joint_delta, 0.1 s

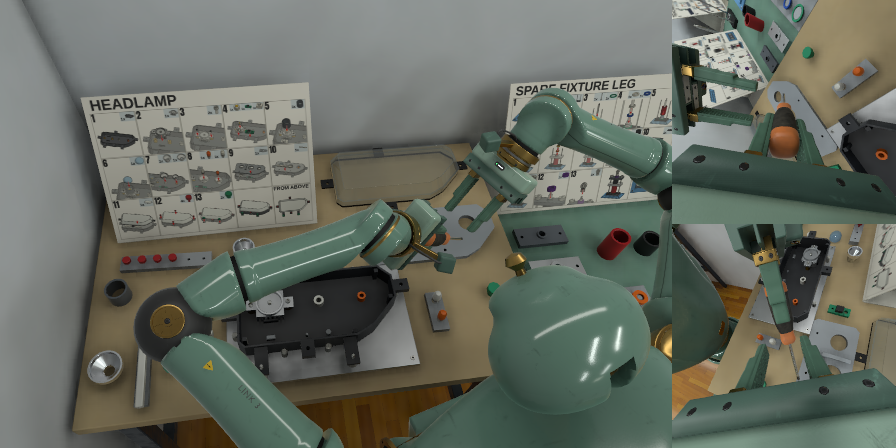R joints 114 49 -75 107 -80 95 108, 474 -109 201, -16 62 -77, 96 27 1, 44. L joints 125 33 -89 122 -102 56 -84, 462 -44 184, 20 -69 -70, -18 67 -72, 29. Torso joints 172. Base. Camera 89 314 902, 52 -24 -82, -37 -93 4

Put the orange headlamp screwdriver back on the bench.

R492493497504496487508500 L500501500500500500500471 B500500500
